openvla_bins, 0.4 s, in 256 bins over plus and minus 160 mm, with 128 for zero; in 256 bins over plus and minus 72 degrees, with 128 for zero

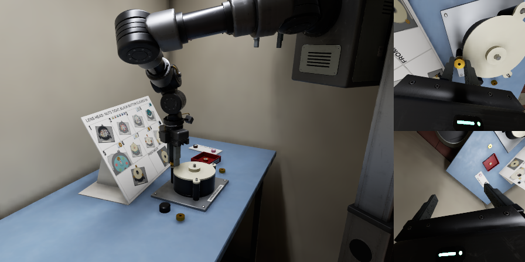R 289 -352 1145, -2 96 29, -88 12 -47, 110. L -80 104 977, -2 96 29, 64 24 -73, 24. Base. Camera 479, 2 -96 -29

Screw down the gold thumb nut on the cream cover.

128 128 128 128 128 128 255 128 128 128 128 141 132 89 128 128 128
